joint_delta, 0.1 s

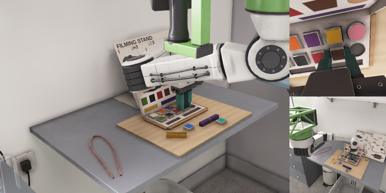R joints -26 75 92 89 -75 -88 -66, 790 -180 33, 0 0 -100, 5 -100 0, 31. Torso joints 374. Base. Camera -84 725 609, 72 -58 -39, -65 -76 -5

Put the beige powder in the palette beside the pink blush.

R511510487497491488495500 B500500500
